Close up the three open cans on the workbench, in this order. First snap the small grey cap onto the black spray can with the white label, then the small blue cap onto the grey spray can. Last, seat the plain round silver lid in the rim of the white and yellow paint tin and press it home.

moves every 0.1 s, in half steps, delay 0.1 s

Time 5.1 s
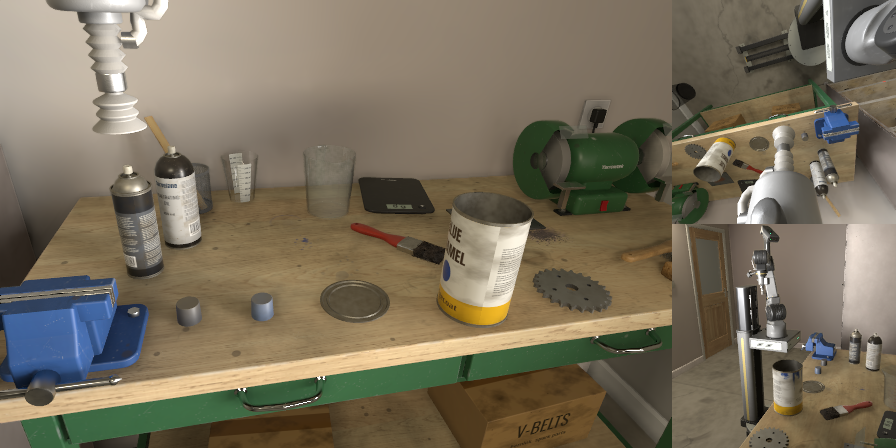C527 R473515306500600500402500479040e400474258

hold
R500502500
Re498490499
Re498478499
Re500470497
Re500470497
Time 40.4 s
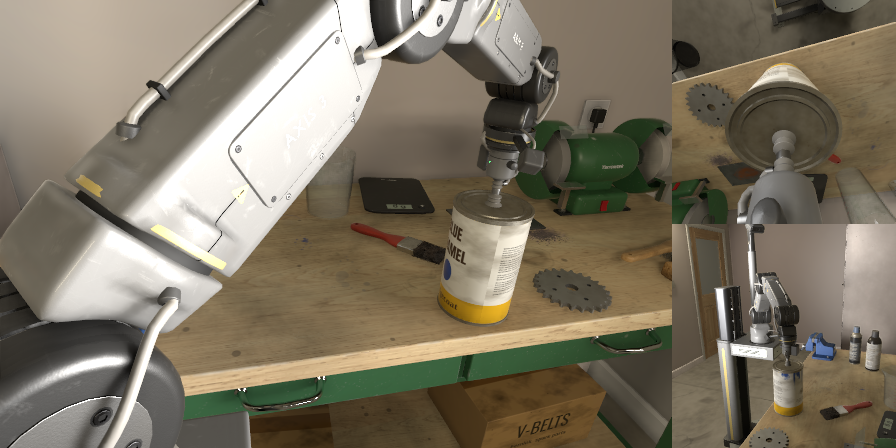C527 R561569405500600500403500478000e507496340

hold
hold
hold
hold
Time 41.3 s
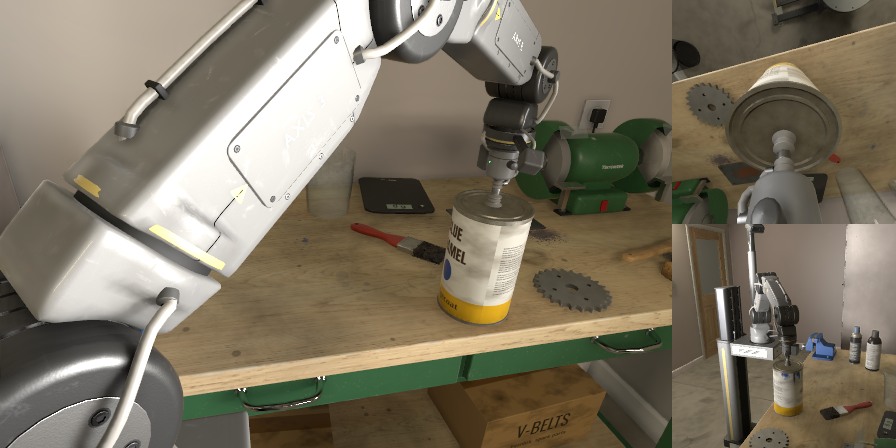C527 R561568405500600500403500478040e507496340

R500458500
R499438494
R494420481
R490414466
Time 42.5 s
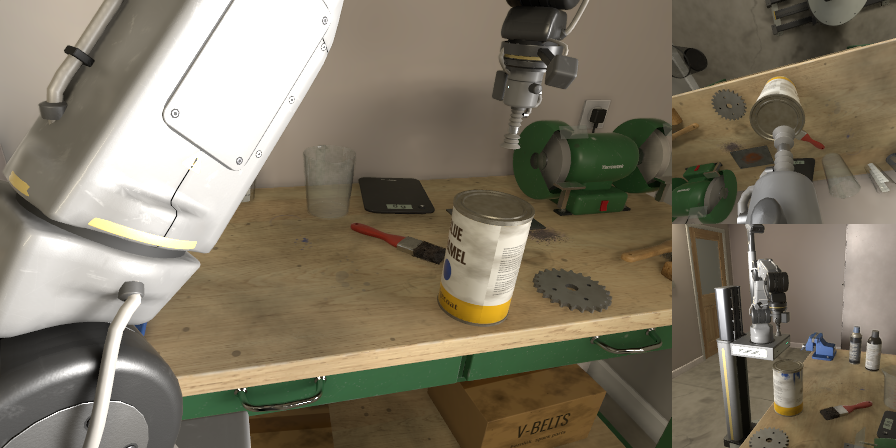C527 R558540392500600500403500478040e499482328

hold
hold
hold
hold
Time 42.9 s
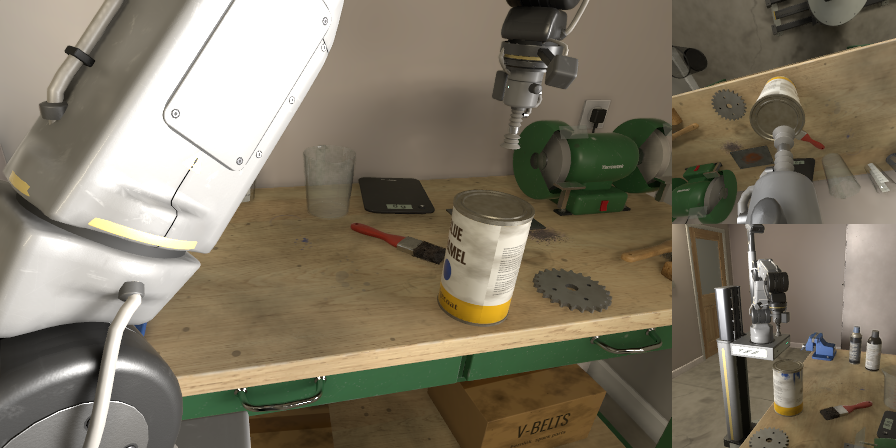C527 R558540392500600500403500478040e499482328

hold
hold
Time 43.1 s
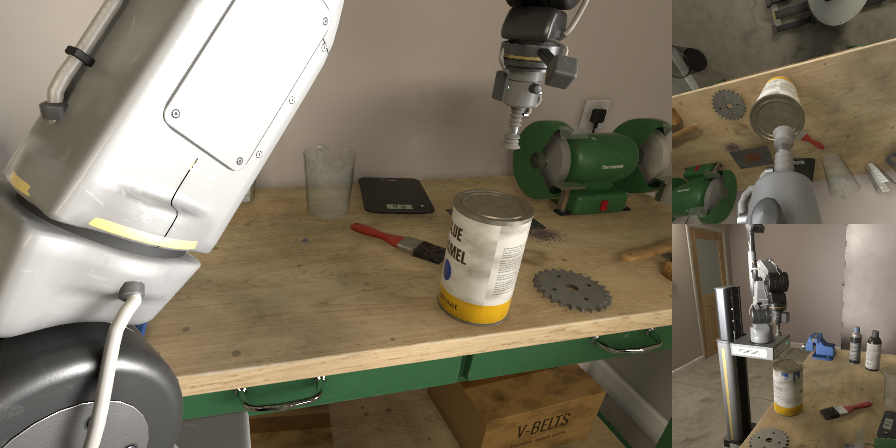C527 R558541392500600500403500478040e499482328

hold
hold
hold
hold
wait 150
done
